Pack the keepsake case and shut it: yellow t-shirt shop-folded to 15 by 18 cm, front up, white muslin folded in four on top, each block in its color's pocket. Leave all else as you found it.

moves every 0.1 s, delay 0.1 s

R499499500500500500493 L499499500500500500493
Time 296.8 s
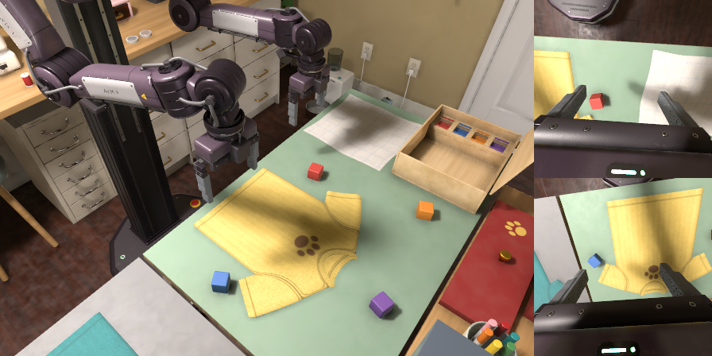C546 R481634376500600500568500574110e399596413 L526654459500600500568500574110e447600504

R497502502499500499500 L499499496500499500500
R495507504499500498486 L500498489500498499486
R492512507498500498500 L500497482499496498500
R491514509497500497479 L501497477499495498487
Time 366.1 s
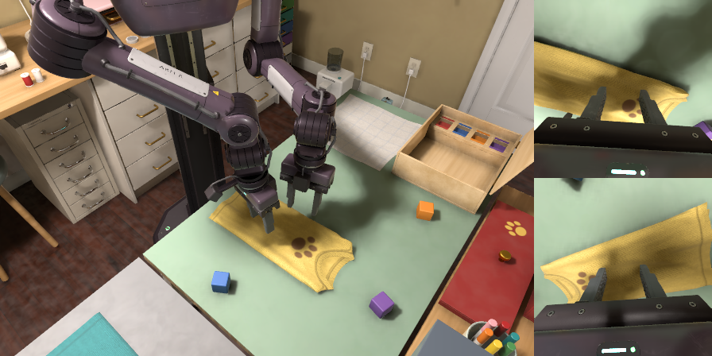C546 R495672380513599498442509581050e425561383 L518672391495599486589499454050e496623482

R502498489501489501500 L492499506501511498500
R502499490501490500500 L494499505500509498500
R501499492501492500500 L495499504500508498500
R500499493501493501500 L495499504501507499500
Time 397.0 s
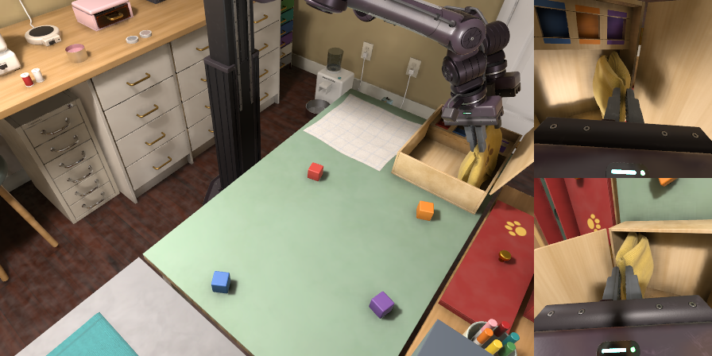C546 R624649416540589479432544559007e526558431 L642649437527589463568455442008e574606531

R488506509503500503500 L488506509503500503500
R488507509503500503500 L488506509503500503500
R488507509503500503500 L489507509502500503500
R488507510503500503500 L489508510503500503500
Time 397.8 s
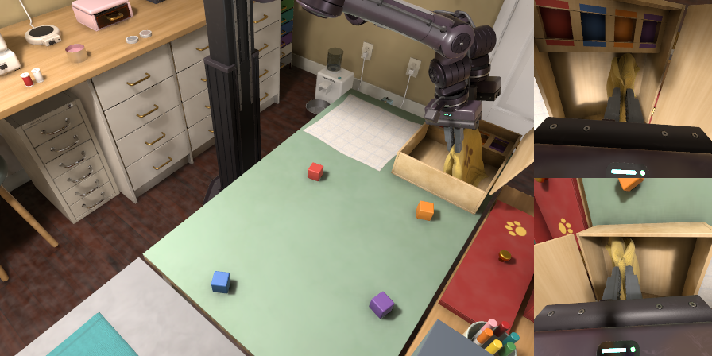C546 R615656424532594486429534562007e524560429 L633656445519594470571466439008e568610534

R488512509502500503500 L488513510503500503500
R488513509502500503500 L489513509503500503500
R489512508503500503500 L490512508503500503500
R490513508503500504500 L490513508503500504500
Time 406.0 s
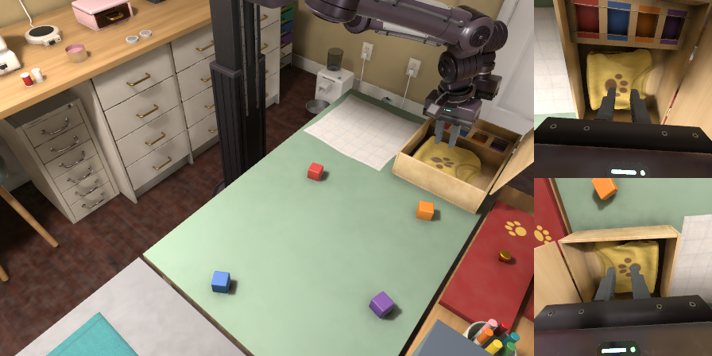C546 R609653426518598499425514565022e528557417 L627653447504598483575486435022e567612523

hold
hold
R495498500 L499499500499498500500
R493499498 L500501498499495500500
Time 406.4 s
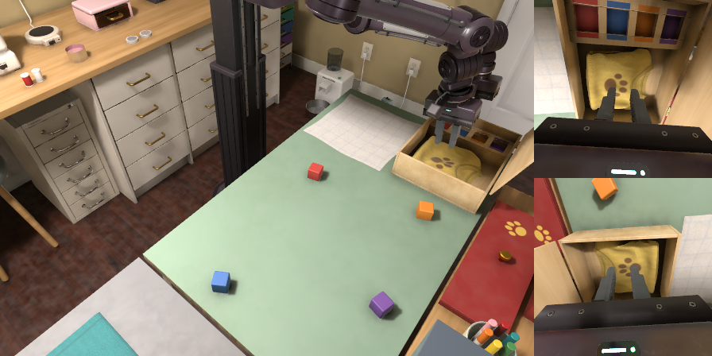C546 R609653426518598499425514565022e528557417 L627653447504598483575486436022e567612523

R490499497 L501502497499494500500
R487499497 L500503497499492501500
R485498496 L500502497498491501500
R484498496 L500502496498490501506
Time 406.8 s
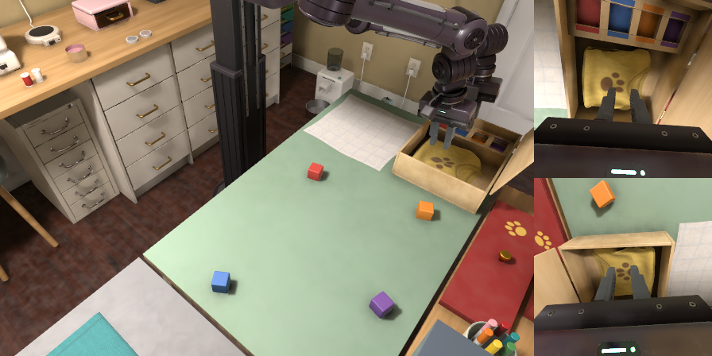C546 R604652424518598499425514565022e524556413 L627654445505598482582486444022e567612523

R482498495 L500503495498489501500
R481498494 L501504495498488501512
R480498494 L501504494497486501500
R479498494 L501504494497486501500
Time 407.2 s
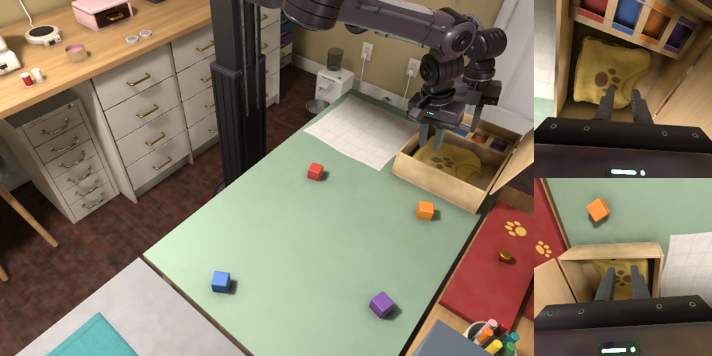C546 R597652422518598499425514565022e518556408 L628656442506598480590486460032e567612523

R479498494 L501505494497485501500
R479498494 L501505494497485501500
R480498494 L501505494497484501500
R480498494 L501505493497484501500
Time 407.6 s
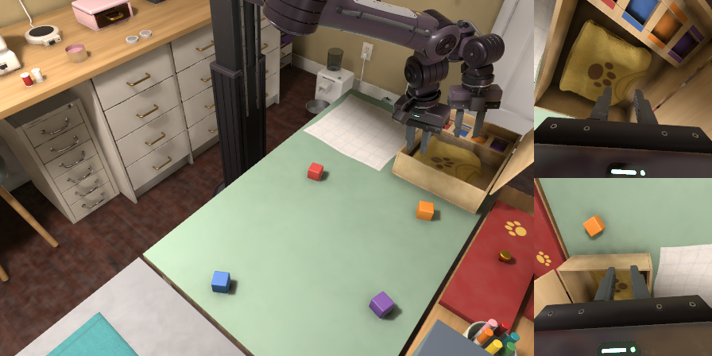C546 R588651419518598499425514565022e510555403 L629658439510597477597486482034e567612523

R481498495 L501505493497484501500
R483498496e488495494 L501505493497483501500
R484498496 L502505493497483501500
R486498496 L502505494497484501500
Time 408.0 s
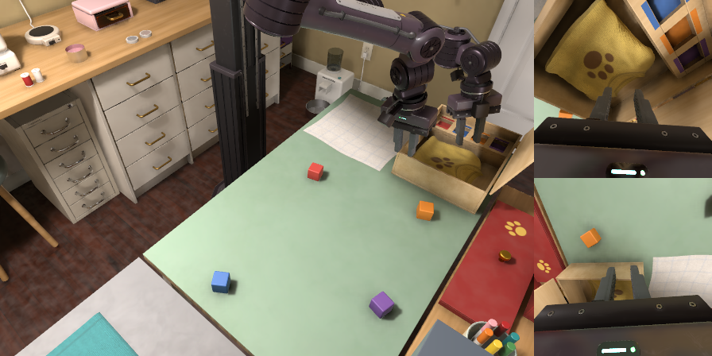C546 R580651416518598499425514565022e502554399 L630661436514596476599488509034e568612522

R488499497 L501505494496483501500
R490499498 L501505494496483501500
R493499499 L501505494497484501500
R495499500 L502505494497485501500
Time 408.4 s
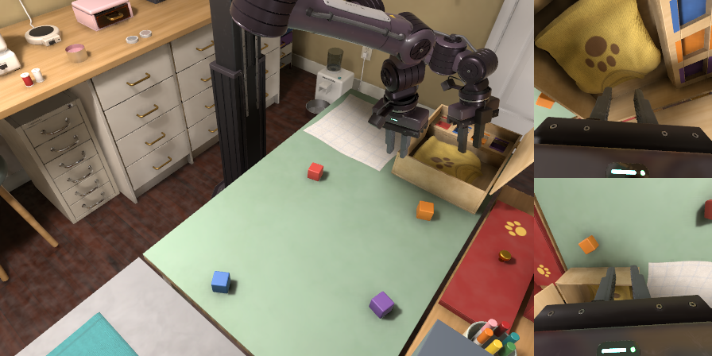C546 R575650415518598499425514565022e497553397 L630664432518595475594491534034e568611521

R498499501 L502504494497486501500
L501504495497486501500
L501504496497486501500
L501504496498487501500
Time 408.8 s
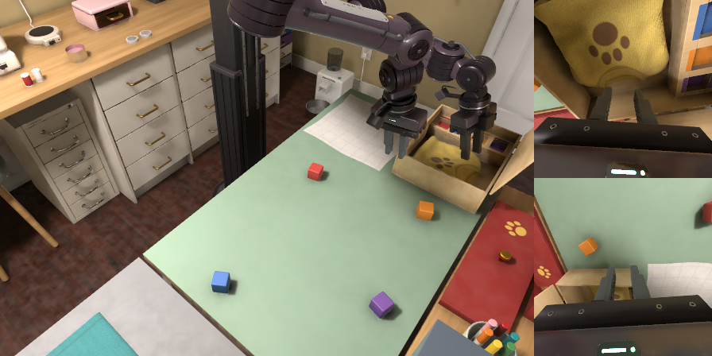C546 R575650414518598499425514565022e496553397 L631666429522595476584494554034e567610517

L501503496498488501500
L501503497498489501500e505493494
L501502498498491501500
L501502499498492500500
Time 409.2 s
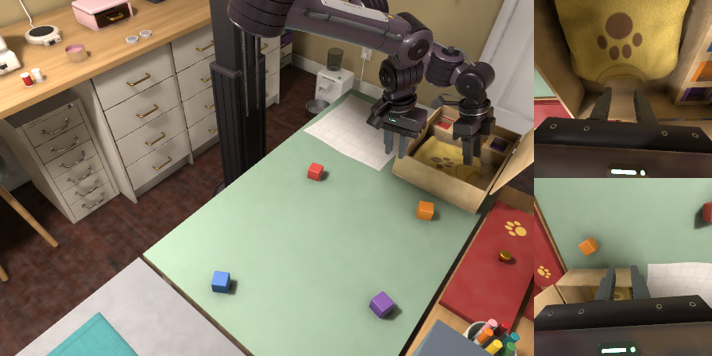C546 R575650414518598499425514565022e496553397 L632668427524594477573497568034e568607515

L500502499498493500500
L499501499499495501500e505494496
L500500500499497501500
L501499501499498500500
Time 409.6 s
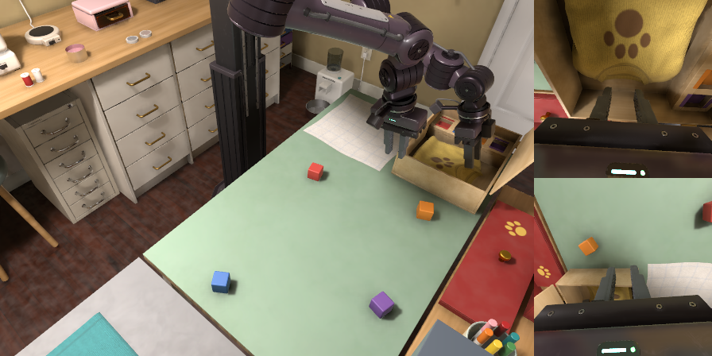C546 R575650414518598499425514565022e496553397 L632669426526594478566499575034e569606514

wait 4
R500499502
L500499503
hold
hold
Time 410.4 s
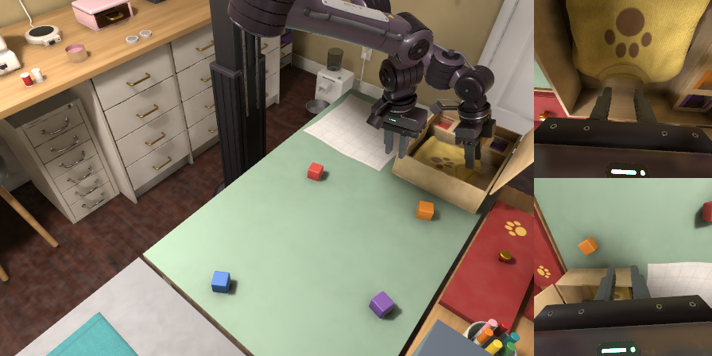C546 R575650415518598499425514565022e497553397 L632669426526594478565500576034e569606514

hold
L500502501
L501505500
L502508500
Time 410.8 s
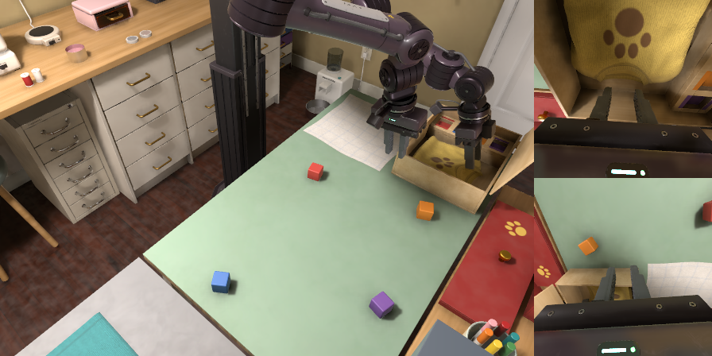C546 R575650415518598499425514565022e497553397 L633670426526594478565500576034e569606514

L502510500
L502512500
L502512500
L502512500
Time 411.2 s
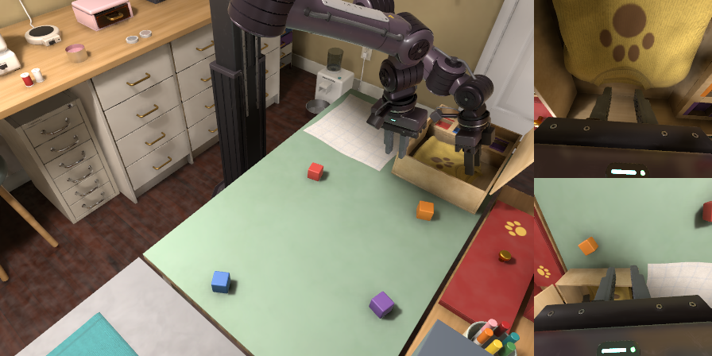C546 R575650415518598499425514565022e497553397 L634675425526594478565500576034e570604511

L501511500
L500509501
L500507502
L500505502
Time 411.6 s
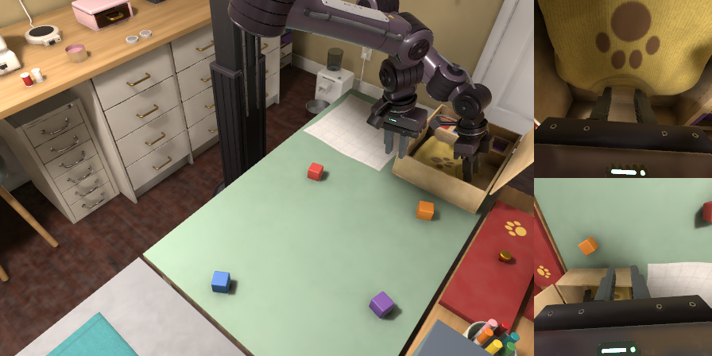C546 R575650415518598499425514565022e497553397 L635681424526594478565500576034e572601509

L499505503
L499504503
L499504502
L499502502
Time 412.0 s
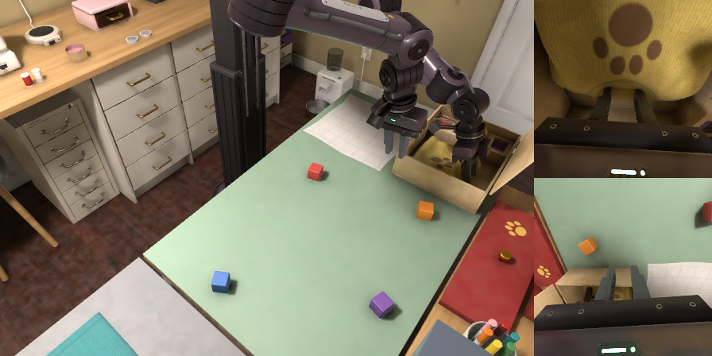C546 R575650415518598499425514565022e497553397 L635683424526594478565500576034e573599508

L499501503
hold
hold
R500499501 L499501503500500500490
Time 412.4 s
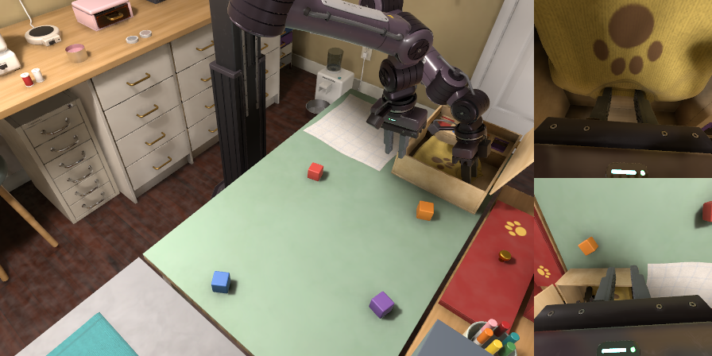C546 R575650415518598499425514565022e497553397 L635684424526594477565500576034e574598507

L499501503500500500490
L499500504500500500490
hold
hold
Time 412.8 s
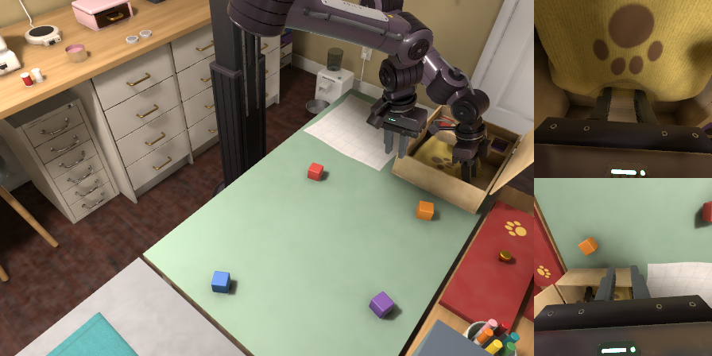C546 R575650414518598499425514565022e497553397 L635684424526594477565500576033e574598507

hold
L498501504501500500495
hold
hold
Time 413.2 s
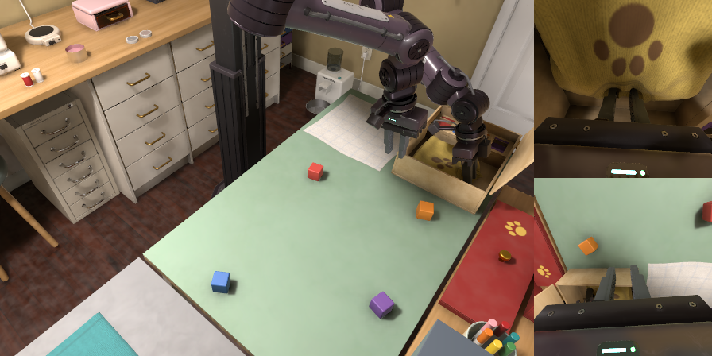C546 R575650415518598499425514565022e497553397 L635684424526594478565500576019e574598506

hold
L498500504500500500492
hold
L499501504
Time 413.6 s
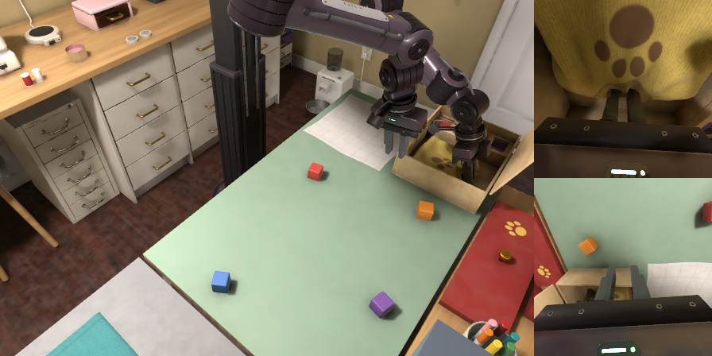C546 R575650414518598499425514565022e497553397 L635684424526594478565500576011e574598507

hold
L499500504500500501496
hold
L499501504500500500503
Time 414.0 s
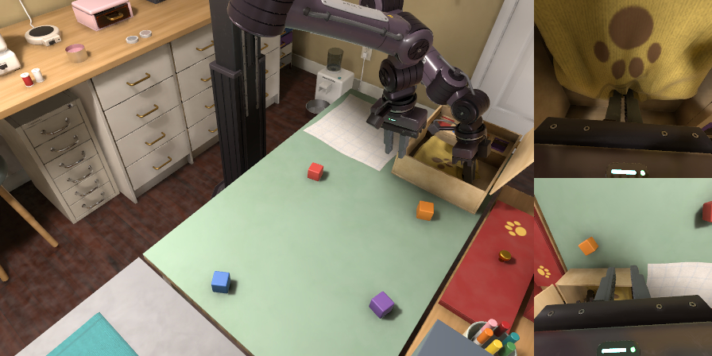C546 R575650414518598499425514565022e497553397 L635684424526594478565500576005e574598506

hold
L499500504500500500495
hold
hold
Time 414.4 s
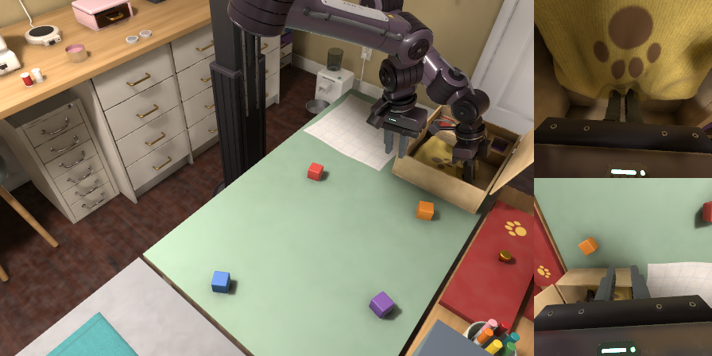C546 R575650415518598499425514565022e497553397 L635684424526594477565500576007e574598507

hold
hold
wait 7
L499498503
L498494504500500499500
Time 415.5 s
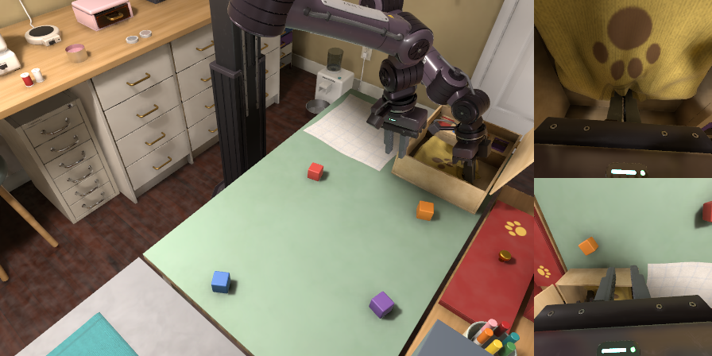C546 R575650414518598499425514565022e497553397 L635684424526594477565500576002e574598507

L499490504499500498500
L499487503
L498485503499500498500
L498485503498500498500
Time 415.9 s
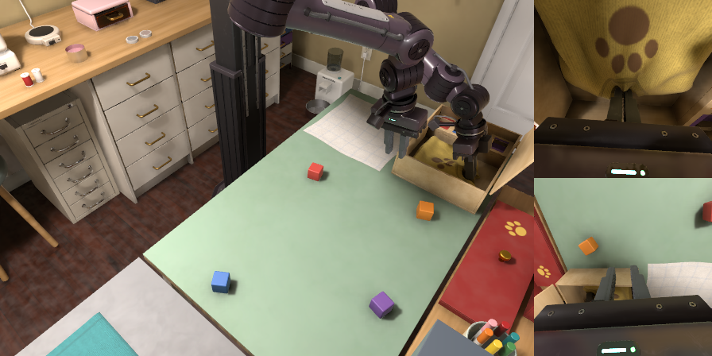C546 R575650415518598499425514565022e497553397 L635680424528593476565500576002e571602510

L498486504498500498500
L498485504498500498500
L496485504498500498500
L495485504498500498500
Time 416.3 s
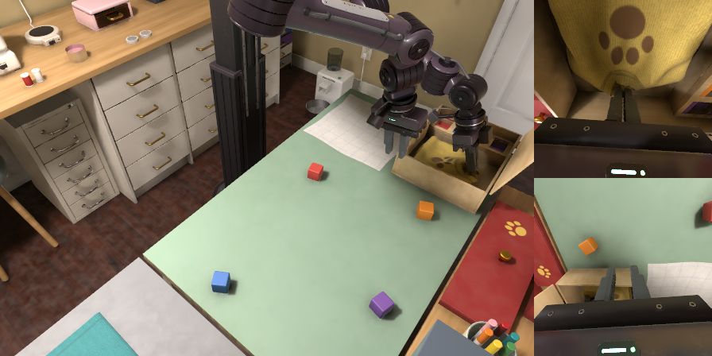C546 R575650414518598499425514565022e497553397 L634674425530592474566500575002e568607514

L496485505498499497500
L495485506498500497500
L495485506498500497500
L494485506498500498500
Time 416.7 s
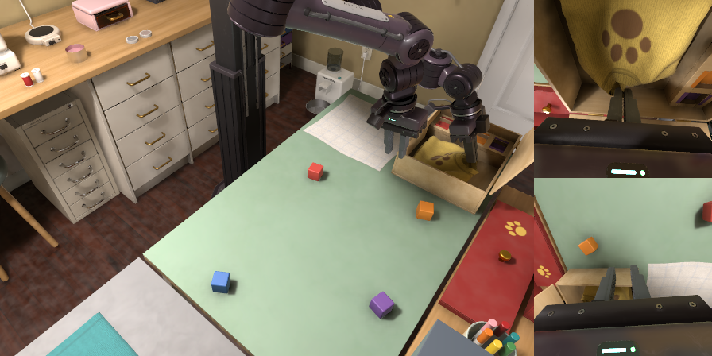C546 R575650414518598499425514565022e497553397 L632667427534589471565500576002e565611519

L493485507498500498500
L492485508498500497500
L492486508497500497500
L492486508497500497500
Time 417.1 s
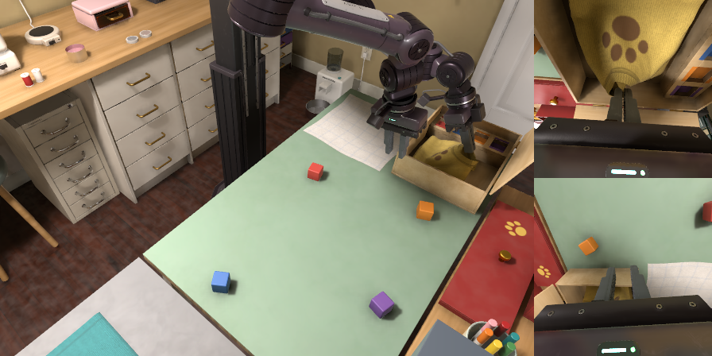C546 R575650414518598499425514565022e497553397 L629661430538587468565499576002e563614525

L491487509498500498500
L490488509498500498500
L490489510498500497500
L489489510498500497500
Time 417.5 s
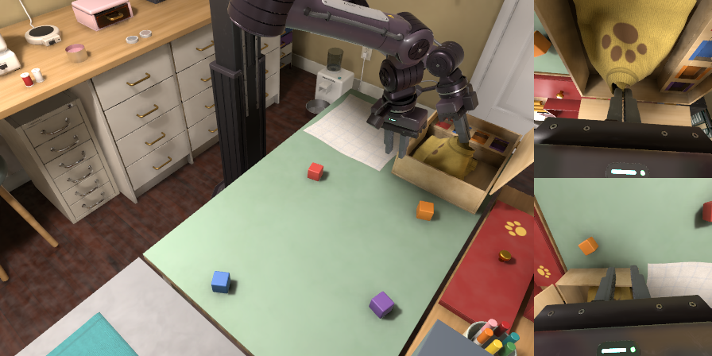C546 R575650414518598499425514565022e497553397 L625656433541584465566500575002e561617531

L489490510498500497500
L489491510498499498500
L490492510498499498500
L489493510498500498500
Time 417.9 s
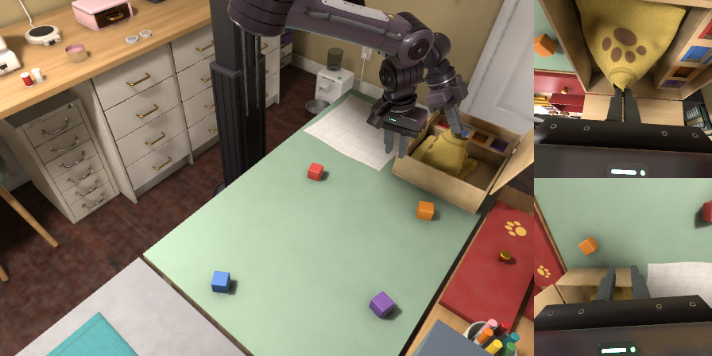C546 R575650415518598499425514565022e497553397 L620651437544581462565500576002e561620538

L489493510498500497500
L490494511498500497500
L490495510498500498500
L490496509498500498500
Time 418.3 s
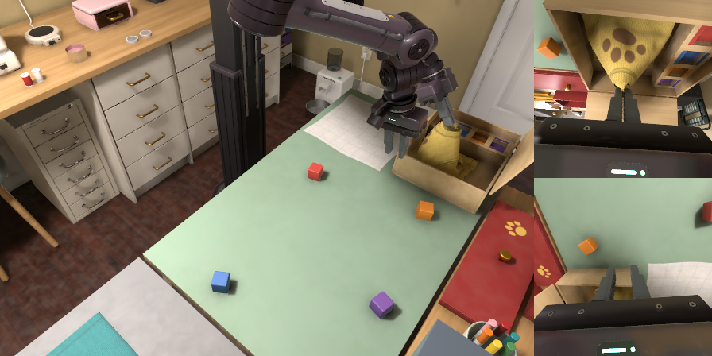C546 R575650415518598499425514565022e497553397 L616649441547578460565499576002e561621545

L491497508
L492497507499500499500
L492498507499500499500
L492499508498500498500
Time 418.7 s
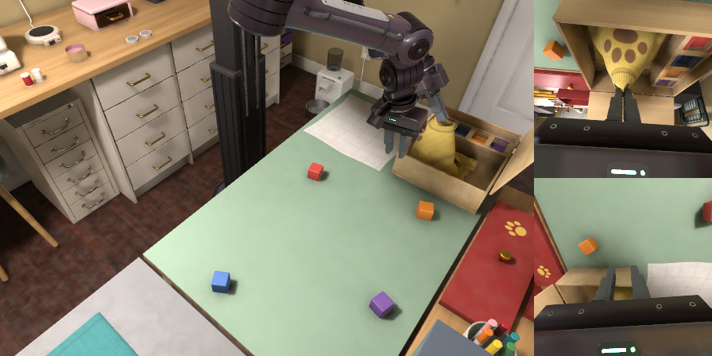C546 R575650415518598499425514565022e497553397 L612648444549577458565500576002e561621549

L493498507
L494498506499500499500
L495499505499500499500
L497499503
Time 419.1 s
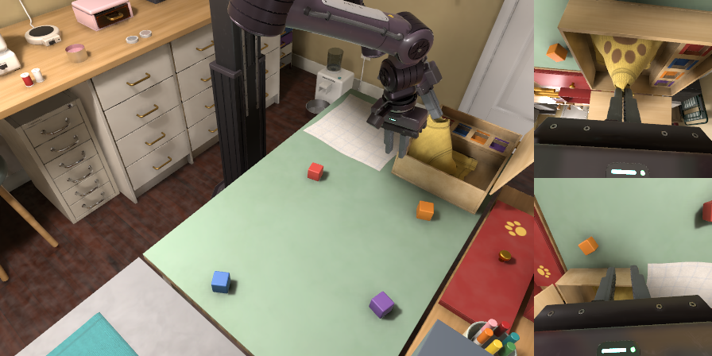C546 R575650415518598499425514565022e497553397 L609648447550575457565500576002e561621553

hold
L499499501
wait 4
L501499500
L503500498
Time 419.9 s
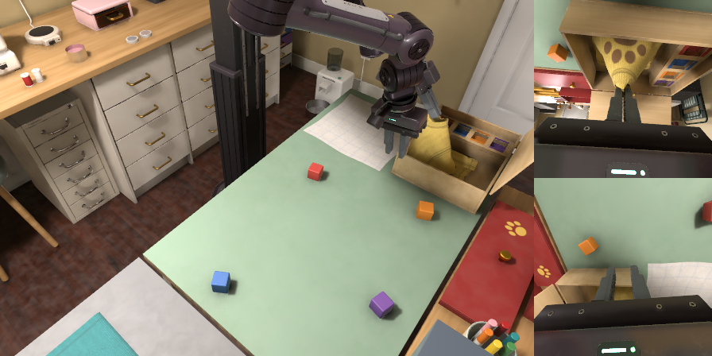C546 R575650415518598499425514565022e497553397 L609647447551574457565500576002e561621554

L505500496501500501500
L507499495501500502500
L508499494501500502500
L508500494502500502500
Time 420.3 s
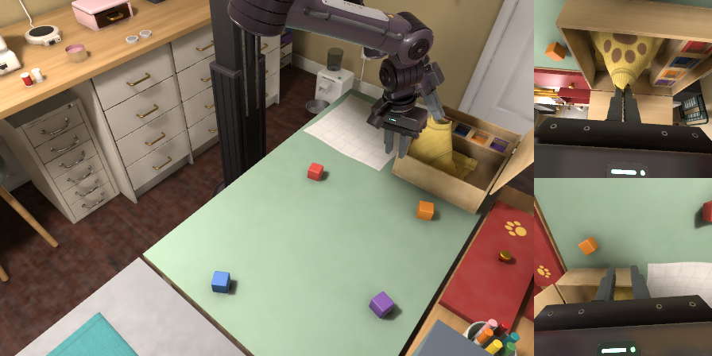C546 R575650415518598499425514565022e497553397 L611648445550576457565500576002e561621551

L509500493
L509500493501500502500
L509500494501500502500
L509501494502500502500
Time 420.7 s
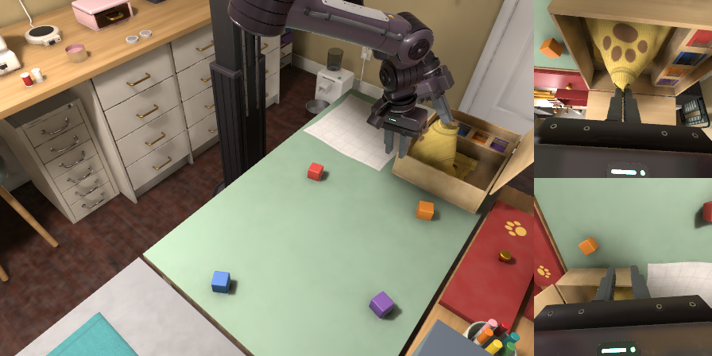C546 R575650415518598499425514565022e497553397 L615648441547578459565500576002e561621546

L509504493502500502500
L510504492501500502500
L509505492501500502500
L510506493502500502500
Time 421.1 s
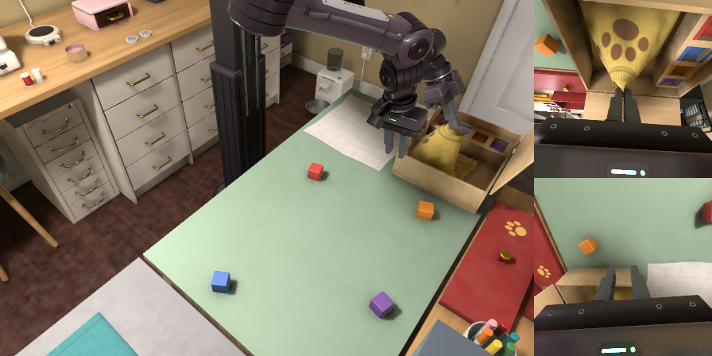C546 R575650414518598499425514565022e497553397 L619650438545581462565500576002e561620540

L510506493502500502500
L509506493502500502500
L509506493501500502500
L508508494501500502500
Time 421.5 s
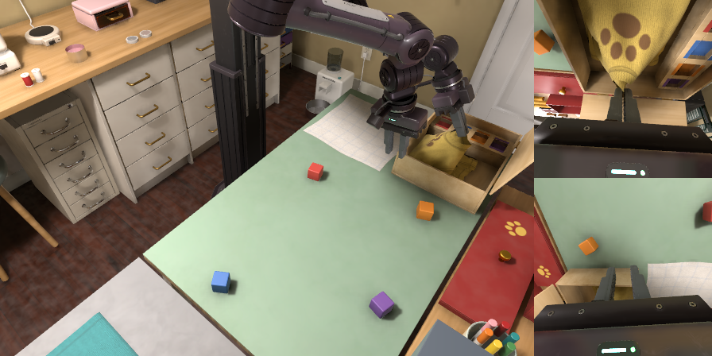C546 R575650414518598499425514565022e497553397 L624653434542583464565500576002e562618533

L508508494502500502500
L508509495502500502500
L508509495501500502500
L507510495501500502500
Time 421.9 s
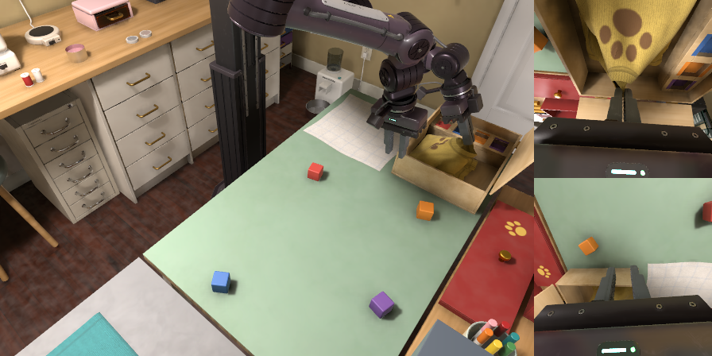C546 R575650414518598499425514565022e497553397 L628657431539586467565499576002e563616528

L507510495502500502500
L506510496502500502500
L506510497502500502500
L505510497501500502500
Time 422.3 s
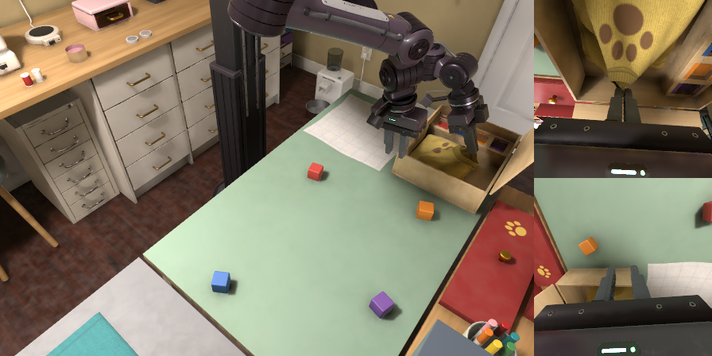C546 R575650414518598499425514565022e497553397 L631662428537588469565499576002e564613522

L504511497501500502500
L505511497501500502500
L505511498502500502500
L503511498502500502500
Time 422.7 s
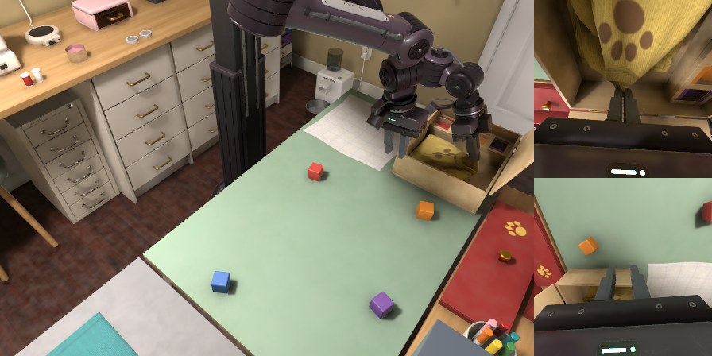C546 R575650414518598499425514565022e497553397 L633668426534590471565500576002e566610518

L503510499501500502500
L502510500501500502500
L502509500501500502500
L501509501501500502500
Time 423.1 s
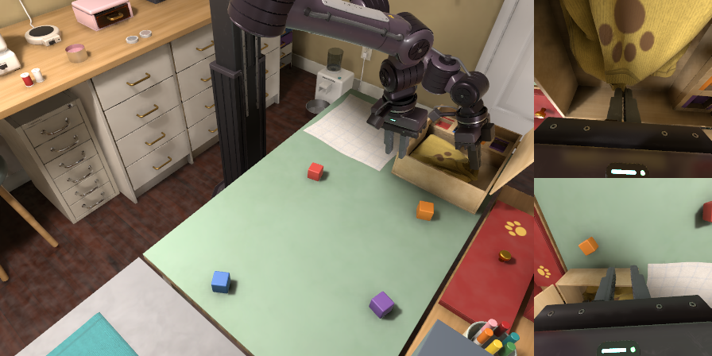C546 R575650414518598499425514565022e497553397 L635673424531591474565500576002e569606514

L500509501501500501500
L500510501501500501500
L501509501501500502500
L501508501501500502500
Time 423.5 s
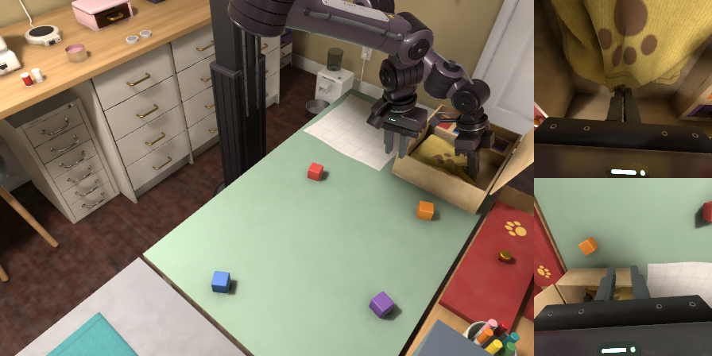C546 R575650414518598499425514565022e497553397 L635678424529592475565500576002e571603511

L500507501501500501500
L500506502501500501500
L499504503
hold
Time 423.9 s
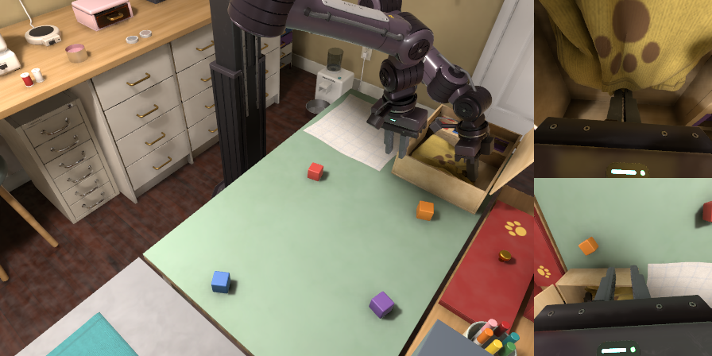C546 R575650414518598499425514565022e497553397 L636682423527594477565500576002e573598507

L499500502500500500500
L499499502
hold
hold
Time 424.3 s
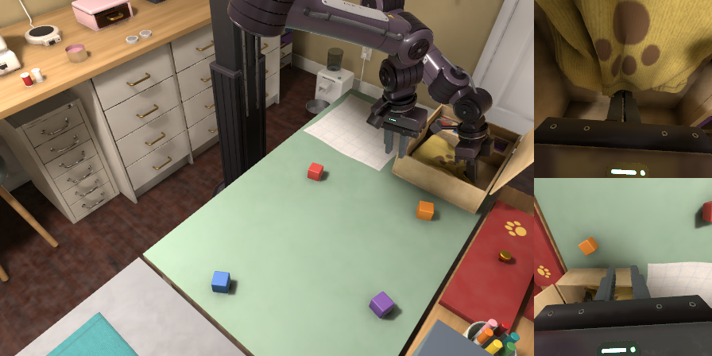C546 R575650415518598499425514565022e497553397 L636682423527594477565500576002e574597506

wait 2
L499498504
hold
L499498504
L499498503
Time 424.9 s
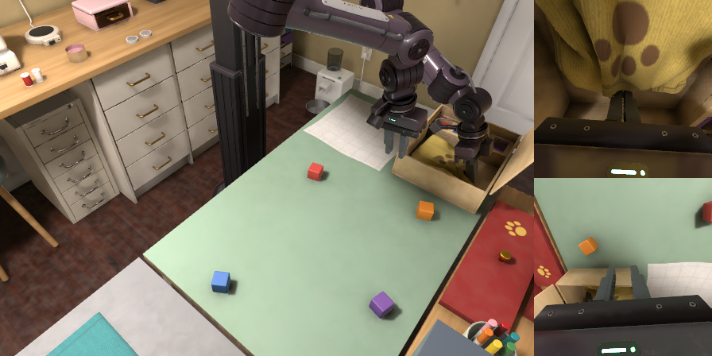C546 R575650414518598499425514565022e497553397 L636683424526594478565500576002e574598507

hold
hold
hold
L499495503
L499491503499500499500
